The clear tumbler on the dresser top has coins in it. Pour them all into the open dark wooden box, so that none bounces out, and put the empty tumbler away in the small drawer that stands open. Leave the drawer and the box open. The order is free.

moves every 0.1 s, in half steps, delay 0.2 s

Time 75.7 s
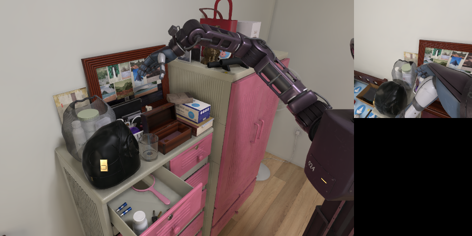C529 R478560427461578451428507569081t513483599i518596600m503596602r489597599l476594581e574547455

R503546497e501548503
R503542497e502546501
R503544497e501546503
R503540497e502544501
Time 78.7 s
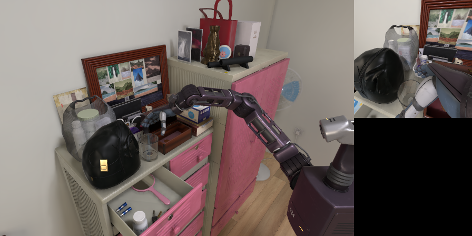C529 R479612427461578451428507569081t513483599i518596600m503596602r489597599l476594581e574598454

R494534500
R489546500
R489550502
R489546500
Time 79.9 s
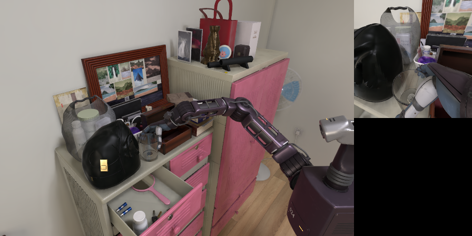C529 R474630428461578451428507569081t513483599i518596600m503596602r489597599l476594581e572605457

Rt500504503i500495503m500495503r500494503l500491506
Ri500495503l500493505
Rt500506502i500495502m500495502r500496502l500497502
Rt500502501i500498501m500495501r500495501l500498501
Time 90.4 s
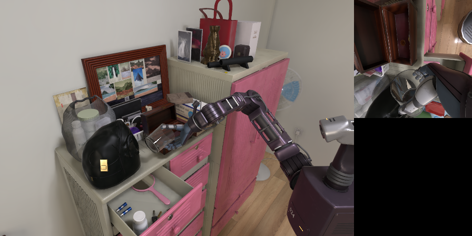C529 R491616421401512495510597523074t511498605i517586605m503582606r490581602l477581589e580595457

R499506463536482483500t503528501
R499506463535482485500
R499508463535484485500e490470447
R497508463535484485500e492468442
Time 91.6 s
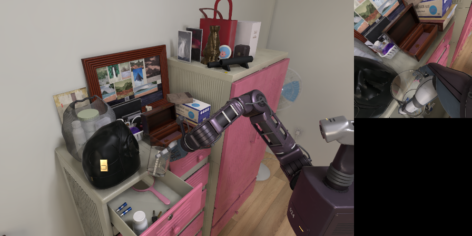C529 R488624400416552487517550585073t511498605i517586605m503582606r490581602l477581589e572584425

R495518473536484483500
R494518475535484485500
R496520475535484485500
R497524480533484485500
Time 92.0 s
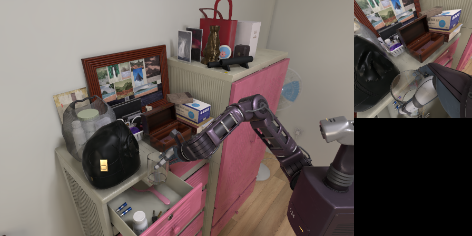C529 R487628395423564492511526596073t511498605i517585605m503582606r490581602l477581589e568585416

R499534485528486487500
R499546491519488488500
R499562497508494490500
R497576501499498491500
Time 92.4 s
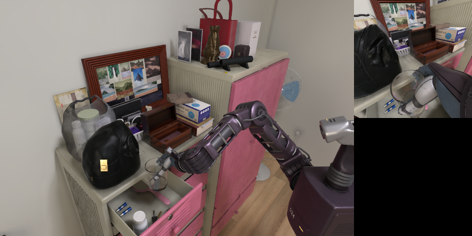C529 R486634392431572499503504600073t512498605i517585605m503582606r490581602l477581589e565588410

R496582505495500492500
R493580508492500493500
R488572515493500495500
R484560522i500486503m501484500
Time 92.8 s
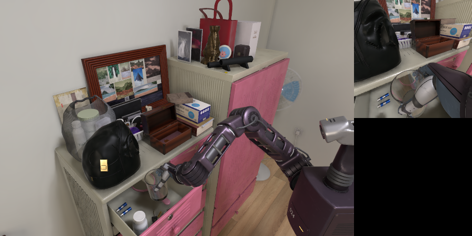C529 R485650392435576497501504600073t512498605i517585605m503582606r490581602l477581589e559594411

R477548528498500499500
R472542530
R470540529e475540521
R473538526e476544525
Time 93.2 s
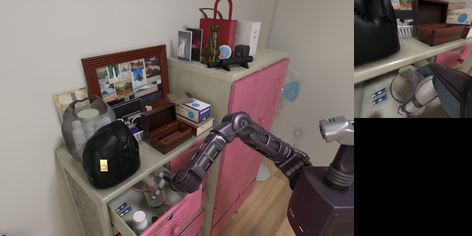C529 R481662397437577495501507600074t512498605i517586605m503582607r490581602l477581589e555601414

R482532521
R491526514
R497516503
R501510498e493516506
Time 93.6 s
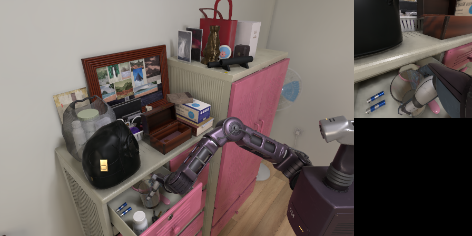C529 R475669402437578495501507600074t512497605i517587605m503582607r490581602l477581589e551607418

hold
hold
hold
hold
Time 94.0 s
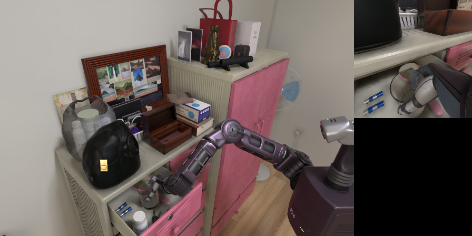C529 R475671403436577495501507600074t513497605i517587605m504581607r490581602l477581589e551609418

Rt500514502i500492502m500492500
Rt500499500i500499500m500499500
Rt500498500i500502499m500502500r500502500l500501500
Rt500497500i500504499m500504500r500505500l501502499
Rt500494498i500510495m500512496r500515497l500509495
Rt500488494i500510494m500514493r500514496l500514491
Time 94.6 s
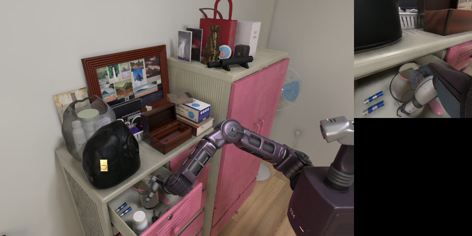C529 R475671403437577495501507600079t513493604i517588604m504583607r490581602l476582589e551609418

R503498499t500487493m500509495l499513491
Rt500493496i500501499l499507495
Rt500499499
Rt502502501
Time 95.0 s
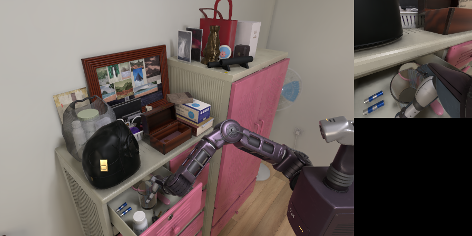C529 R475671403437577495501507600081t513481599i517598598m504596601r489596599l477593582e550609419

Rl499500500
Rt500501501l500499500
R506496496
R510488491500498500500l500501499
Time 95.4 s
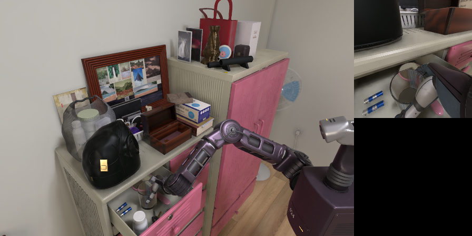C529 R475672403437577495501507600081t514483599i517596600m504596601r489597598l476594581e550609419

R517478483t499500500
R523464477500496500500
R530454471500496500500
R533442467500494500500
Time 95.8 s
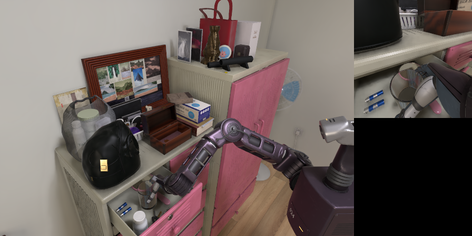C529 R477669401437577495500507600081t513483600i517596600m504596601r489597598l477592583e552607418

R533430467500494500500
R531416467500494500500
R530404471500494500500e540442489
R527400472501492498500e547438483
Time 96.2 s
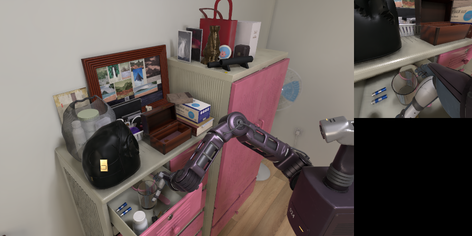C529 R483657395437577492496507600081t512483600i517596600m504596601r489597598l477592583e557598418

R526396475e547444483
R523400477500496500500e546450479
R520414482500496500500e539460480
R514436486
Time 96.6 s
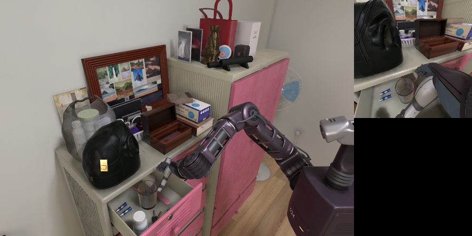C529 R487640391438578490492507599081t512483600i517596600m504596601r489597598l477592583e564590416

R510462491
R504484495
hold
hold
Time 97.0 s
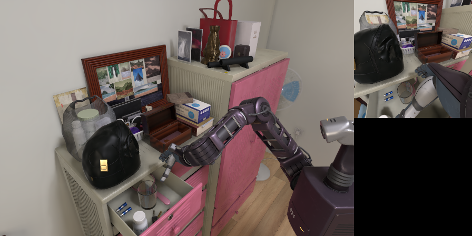C529 R490627388438578488491507599081t512483600i517596600m504596601r489597598l477592583e569584413

hold
hold
hold
hold
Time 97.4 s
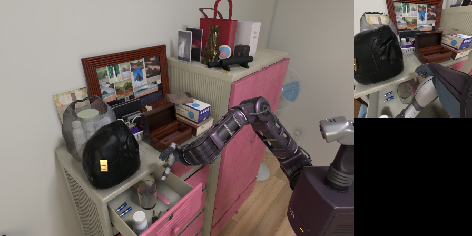C529 R490627388438578488491507599081t512483600i517596600m504596601r489597598l477592583e569584413

hold
hold
hold
hold
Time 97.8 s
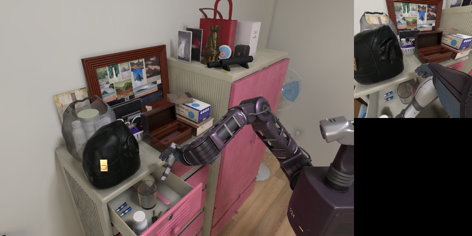C529 R490627388438578488491507599081t512483600i517596600m504596601r489597598l477592583e569584413

done
